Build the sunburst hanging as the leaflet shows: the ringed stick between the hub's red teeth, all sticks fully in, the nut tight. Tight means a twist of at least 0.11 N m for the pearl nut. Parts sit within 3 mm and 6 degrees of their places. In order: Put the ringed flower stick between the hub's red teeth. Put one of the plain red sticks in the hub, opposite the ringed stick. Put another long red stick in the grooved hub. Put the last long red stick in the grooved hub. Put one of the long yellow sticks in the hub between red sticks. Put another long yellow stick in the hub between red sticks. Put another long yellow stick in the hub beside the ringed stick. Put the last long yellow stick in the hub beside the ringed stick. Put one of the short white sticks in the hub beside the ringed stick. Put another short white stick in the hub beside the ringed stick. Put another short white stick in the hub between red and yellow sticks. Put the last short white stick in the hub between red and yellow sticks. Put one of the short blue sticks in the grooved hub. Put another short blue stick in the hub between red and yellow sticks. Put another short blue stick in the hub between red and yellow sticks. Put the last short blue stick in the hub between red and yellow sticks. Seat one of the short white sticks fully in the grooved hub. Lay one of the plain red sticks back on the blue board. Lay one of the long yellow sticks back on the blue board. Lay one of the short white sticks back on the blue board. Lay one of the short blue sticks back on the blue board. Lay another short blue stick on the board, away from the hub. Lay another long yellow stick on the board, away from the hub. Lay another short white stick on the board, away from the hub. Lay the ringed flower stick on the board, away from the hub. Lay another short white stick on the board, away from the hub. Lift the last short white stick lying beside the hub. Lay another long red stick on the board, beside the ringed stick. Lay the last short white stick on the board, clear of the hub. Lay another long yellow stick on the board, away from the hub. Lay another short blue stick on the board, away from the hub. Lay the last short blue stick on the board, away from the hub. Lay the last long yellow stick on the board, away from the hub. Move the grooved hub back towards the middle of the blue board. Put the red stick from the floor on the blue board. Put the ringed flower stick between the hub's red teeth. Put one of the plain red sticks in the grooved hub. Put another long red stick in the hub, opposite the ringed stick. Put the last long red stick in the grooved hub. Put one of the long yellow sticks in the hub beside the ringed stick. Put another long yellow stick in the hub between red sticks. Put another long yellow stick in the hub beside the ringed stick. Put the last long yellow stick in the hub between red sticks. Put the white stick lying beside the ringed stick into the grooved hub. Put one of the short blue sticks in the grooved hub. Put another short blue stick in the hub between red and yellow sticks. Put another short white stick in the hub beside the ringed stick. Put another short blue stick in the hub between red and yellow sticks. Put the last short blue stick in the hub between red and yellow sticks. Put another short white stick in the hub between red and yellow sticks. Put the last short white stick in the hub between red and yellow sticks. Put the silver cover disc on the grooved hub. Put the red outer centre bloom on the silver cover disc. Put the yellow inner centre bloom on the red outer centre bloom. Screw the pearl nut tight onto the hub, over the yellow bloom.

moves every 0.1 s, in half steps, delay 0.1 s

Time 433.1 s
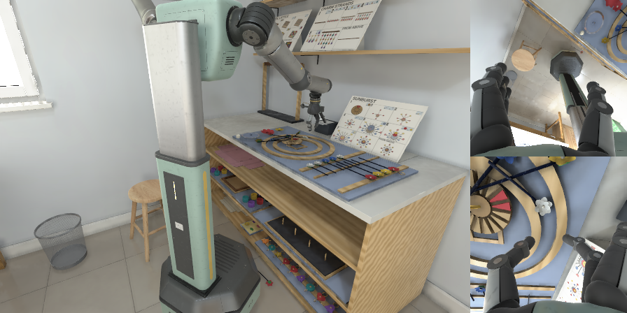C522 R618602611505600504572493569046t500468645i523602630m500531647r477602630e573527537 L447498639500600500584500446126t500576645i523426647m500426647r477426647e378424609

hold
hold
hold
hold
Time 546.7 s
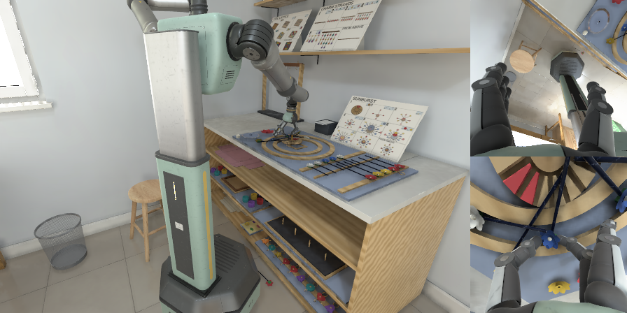C522 R585618626496600499401495490022t500479645i523588640m500519646r477587641e562536551 L446511639500600500584500446126t500576645i523426647m500426647r477426647e378437609

Rt500499500m500501500
Rt500499500i500499500
Rt500498500i500500501m500502500
Rt500494500i500502499m500506500r500502498
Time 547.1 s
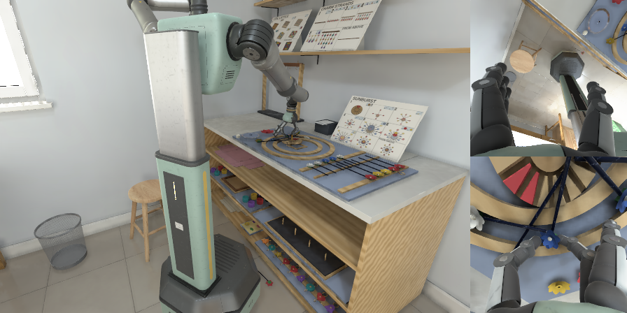C522 R585618626495600499401495490025t500478645i523588641m500520647r477587641e562536551 L446511639500600500584500446126t500576645i523426647m500426647r477426647e378437609

Rt500491500i500508494m500509500r500508494
Rt500493500i500510492m500507500r500510492
Rr500512492
Ri500507495r500508494
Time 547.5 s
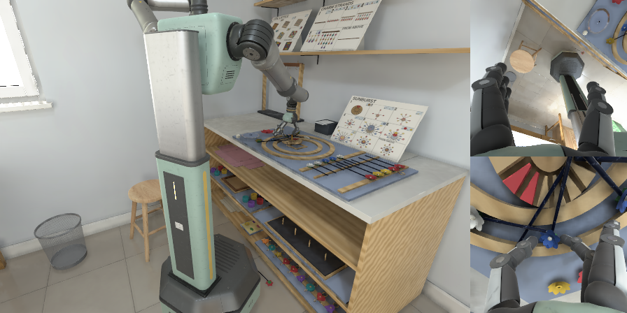C522 R585618626495600499401495490039t500471645i523593637m500528647r477595635e562536551 L446511639500600500584500446126t500576645i523426647m500426647r477426647e378437609

Rr500505496
Rr500503497
Ri500505495
Ri500505496
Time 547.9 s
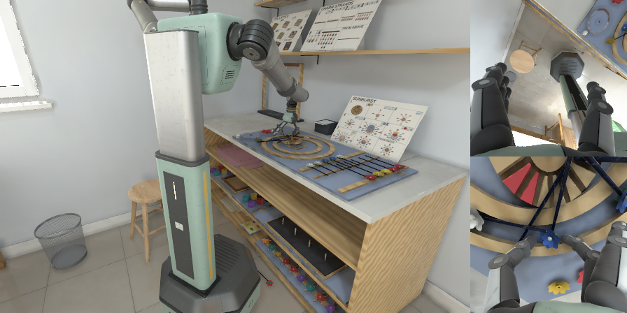C522 R585618626495600499401495490041t500470645i523598633m500529647r477601630e562536551 L446511639500600500584500446126t500576645i523426647m500426647r477426647e378437609

hold
R500494496
R500490496
R500484496
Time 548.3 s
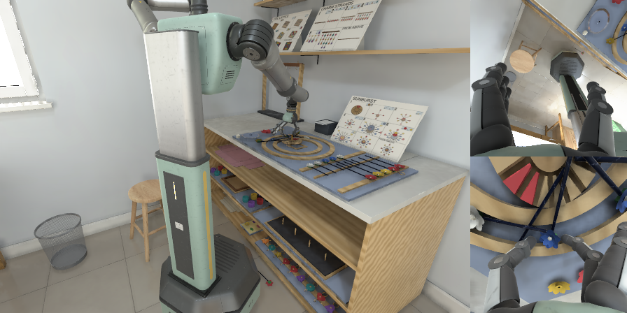C522 R585618626495600499401495490041t500470645i523603629m500529647r477602629e562536551 L446511639500600500584500446126t500576645i523426647m500426647r477426647e378437609

R498478496
R498472496
R498470496
R500478496
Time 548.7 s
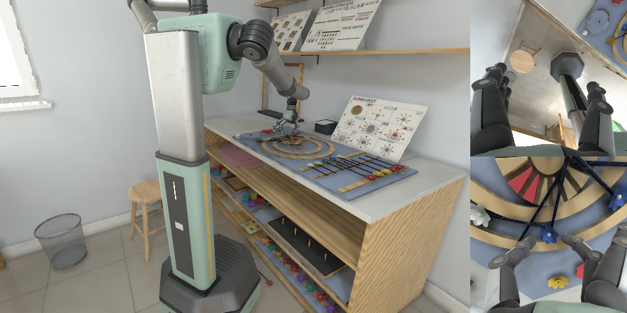C522 R585613626496600499401496490041t500470645i523603629m500529647r477602629e562536551 L446511639500600500584500446126t500576645i523426647m500426647r477426647e378437609

hold
hold
hold
hold
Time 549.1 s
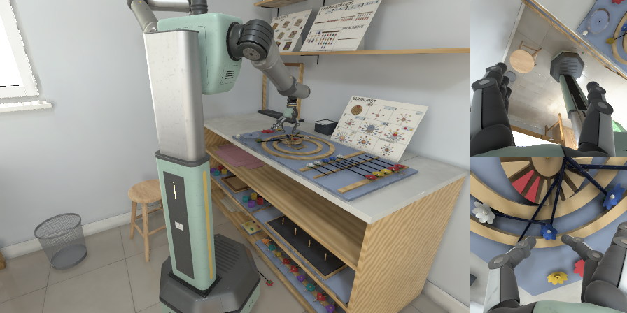C522 R585612626496600499401495490041t500470645i523603629m500529647r477602629e562535551 L446511639500600500584500446126t500576645i523426647m500426647r477426647e378437609

hold
R500488496500510500500t500503500m500496500e495506498
R502482495502520499500t500507500m500493500e494510496
R500480491500536500500t500510500m500490500e493514495
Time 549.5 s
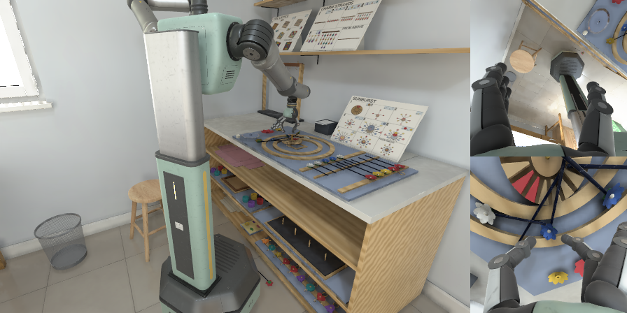C522 R585610626496600500400496498036t500472645i523603629m500526647r477602629e561537551 L446511639500600500584500446126t500576645i523426647m500426647r477426647e378437609

R501482488499554498500t500512500m500488500
R502488490499568498500t500506500m500495500
R503494487499576498500t500508498i500498502m500487496r500499501
R504498487499582498500t500501500i500499500m500498500r500501500
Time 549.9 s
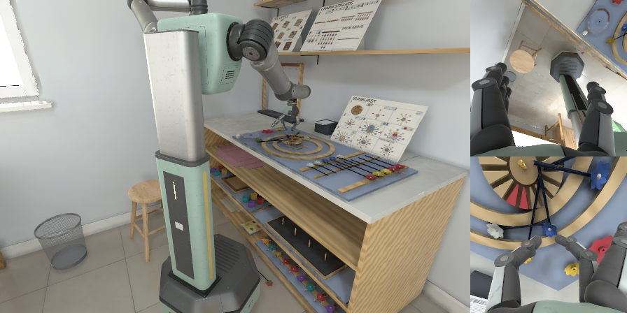C522 R586607625497600502408497538018t500481645i523603629m500517647r477602629e557543548 L446511639500600500584500446126t500576645i523426647m500426647r477426647e378437609

R503498487497582499500t500503500m500497500
R504498487496582497500t500506498m500493497r500499501
R504498487496584497500t500516494i500499501m500477489r500495504
R504502487497582499500t500501501i500504496m500501501r500499500
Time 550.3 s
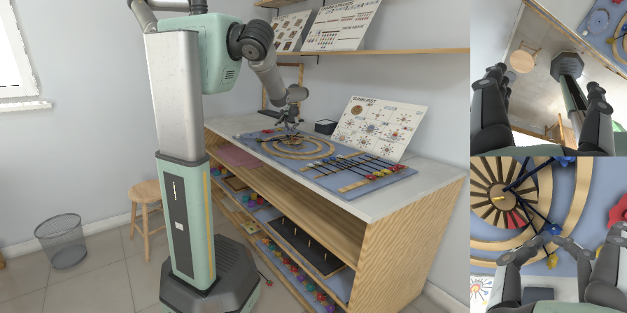C522 R587607622499600501448498585006t500485644i523598633m500509644r477602630e551550545 L446511639500600500584500446126t500576645i523426647m500426647r477426647e378437609

R505504488499578498500t500501500i500504496m500499501r500501500
R504508491499568498500t500496502m500510504r500503498
R503508492497554499500i500504496
R503506492499534498500i500504496m500506502
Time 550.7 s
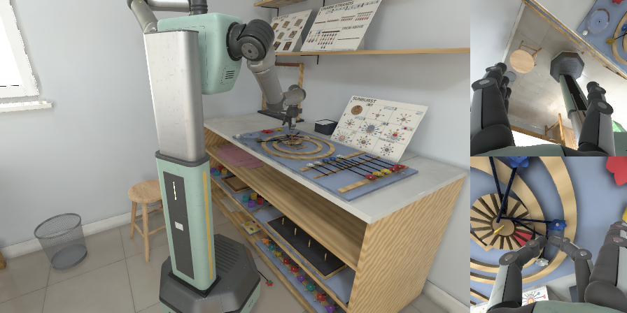C522 R588609621499600500506500600006t500487644i523598633m500510645r477603629e548553542 L446511639500600500584500446126t500576645i523426647m500426647r477426647e378437609

R502504495500518500500
R501502497500508500500t500499501
hold
Ri500504496
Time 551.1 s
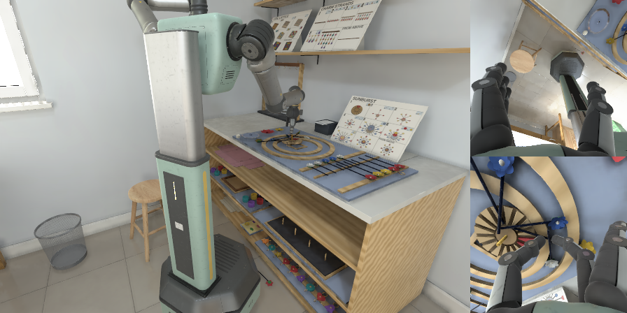C522 R588610620500600500515500599010t500485645i523598633m500513646r477603629e548554542 L446511639500600500584500446126t500576645i523426647m500426647r477426647e378437609

hold
hold
hold
Ri500504496
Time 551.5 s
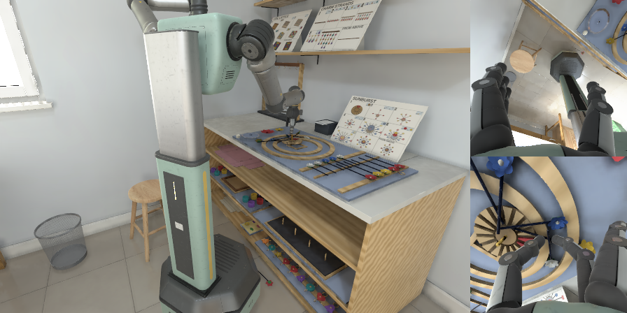C522 R588610620500600500514500599010t500485645i523597634m500513646r477603629e548554542 L446511639500600500584500446126t500576645i523426647m500426647r477426647e378437609

hold
hold
hold
Ri500504497
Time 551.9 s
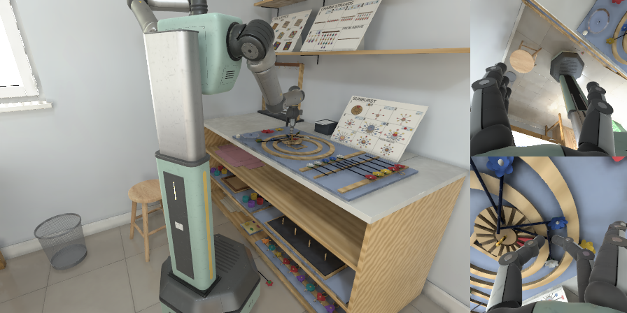C522 R588610620500600500514500599010t500485645i523597634m500513646r477603629e548554542 L446511639500600500584500446126t500576645i523426647m500426647r477426647e378437609

hold
hold
Ri500504496
hold
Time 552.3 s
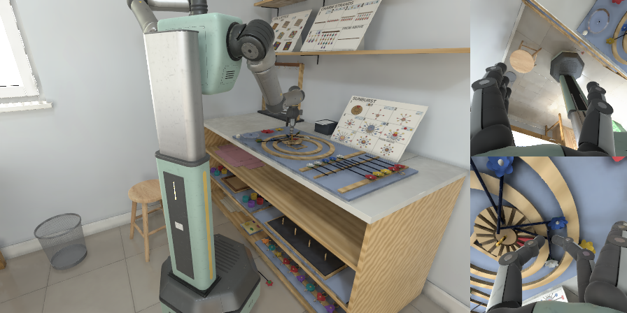C522 R588610620500600500514500599010t500485645i523600632m500513646r477603629e548554542 L446511639500600500584500446126t500576645i523426647m500426647r477426647e378437609

Ri500504497
hold
hold
Ri500501499
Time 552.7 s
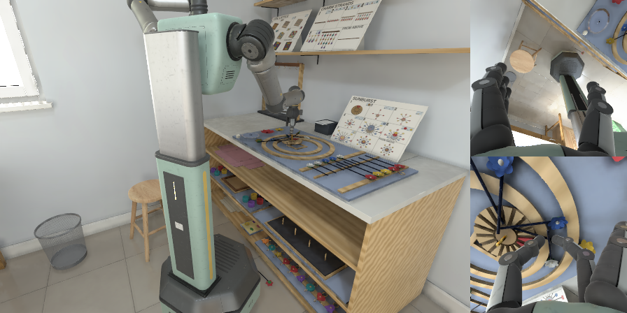C522 R588610620500600500514500599010t500485645i523602630m500513646r477603629e548554542 L446511639500600500584500446126t500576645i523426647m500426647r477426647e378437609

hold
hold
hold
R500506496
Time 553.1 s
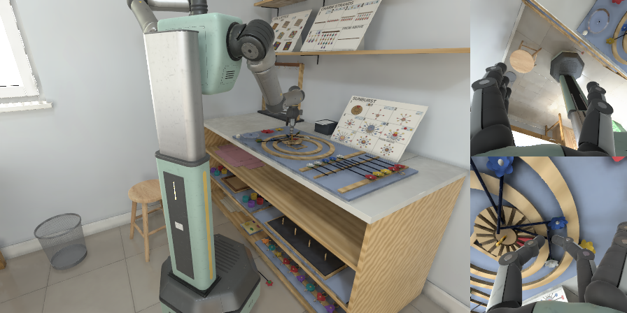C522 R588610620500600500514500599010t500485645i523602629m500513646r477603629e548554542 L446511639500600500584500446126t500576645i523426647m500426647r477426647e378437609

R501514493
R501518493
R500518496
R499514498
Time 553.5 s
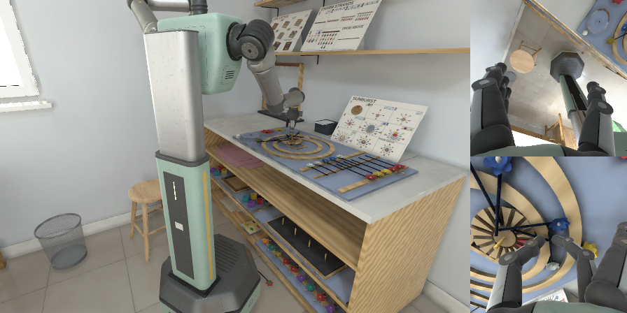C522 R588614620500600500514500599010t500485645i523602629m500513646r477603629e549554541 L446511639500600500584500446126t500576645i523426647m500426647r477426647e378437609

R499508498
hold
R501500497
hold
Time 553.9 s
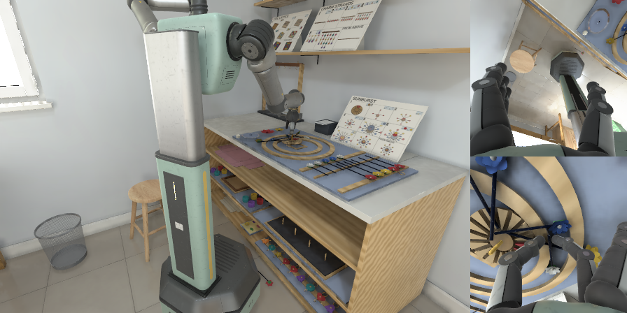C522 R588615620500600500514500599010t500485645i523602629m500513646r477603629e550554541 L446511639500600500584500446126t500576645i523426647m500426647r477426647e378437609

hold
hold
hold
hold
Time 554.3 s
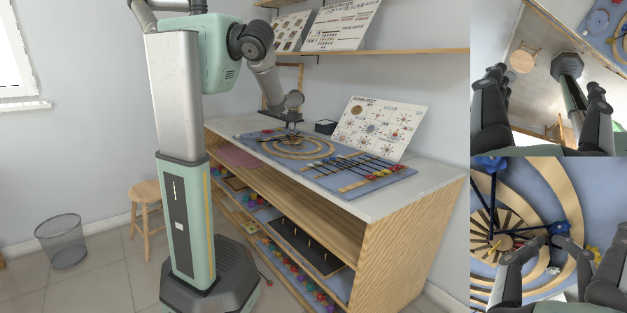C522 R588615620500600500514500599010t500485645i523602629m500513646r477603629e550554541 L446511639500600500584500446126t500576645i523426647m500426647r477426647e378437609

hold
Rt500502500m500499500
Rt500505500m500496500
Rt500505500
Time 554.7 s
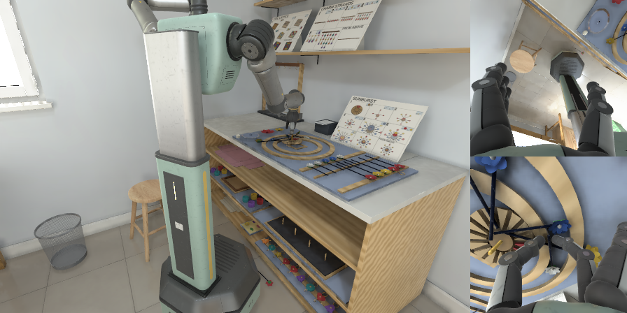C522 R588615620500600500514500599009t500486645i523602629m500512646r477603629e550554541 L446511639500600500584500446126t500576645i523426647m500426647r477426647e378437609

Rt500505500m500495500
Rt500506500m500495500
Rt500502499m500498499
Rt500504498i500498502m500493497r500498501
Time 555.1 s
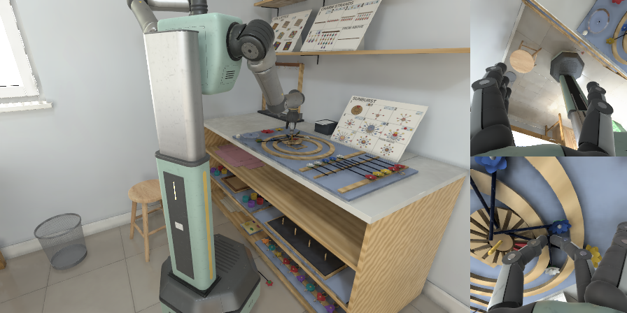C522 R588615620500600500514500599002t500490646i523602629m500509647r477603629e550554541 L446511639500600500584500446126t500576645i523426647m500426647r477426647e378437609

Rt500506497i500494505m500490495r500494505
Rt500506497r500494505
Rt500507497i500494505m500490496r500494505
Ri500494505r500494505
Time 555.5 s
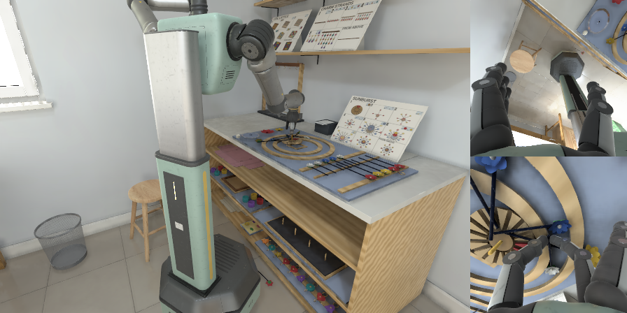C522 R588615620500600500514500599000t500491645i523597634m500509646r477598633e550554541 L446511639500600500584500446126t500576645i523426647m500426647r477426647e378437609

Ri500494505r500493505
Ri500493505r500493505
hold
Rr500495503
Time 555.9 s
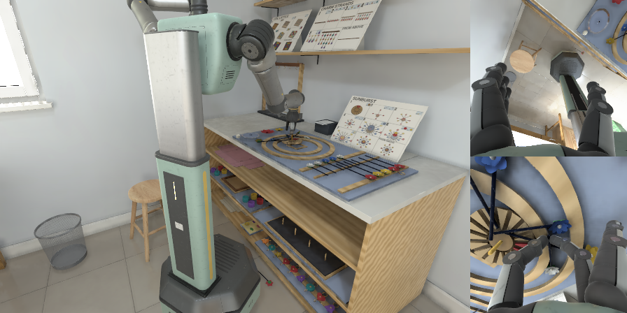C522 R588615620500600500514500599000t500491645i523591639m500509646r477590639e550554541 L446511639500600500584500446126t500576645i523426647m500426647r477426647e378437609

Ri500498501
Ri500498501r500497502
Ri500497502r500497502
Ri500496502
